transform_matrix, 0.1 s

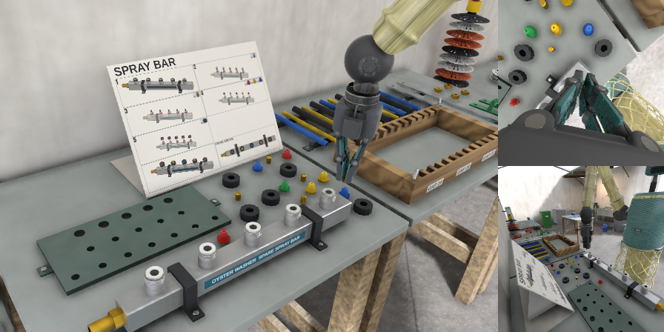R 598 -232 134, -1 0 -100, -97 -25 1, 6. Base. Camera 273 530 613, 52 -68 -52, -77 -63 6
matrix: 0.252 -0.968 -0.007 0.598 -0.968 -0.252 0.001 -0.232 -0.003 0.007 -1.000 0.134; gripper: 0.006
base: 0.000 0.000 0.000

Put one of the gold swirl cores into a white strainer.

matrix: 0.252 -0.968 -0.007 0.602 -0.968 -0.252 0.001 -0.218 -0.003 0.007 -1.000 0.134; gripper: 0.000
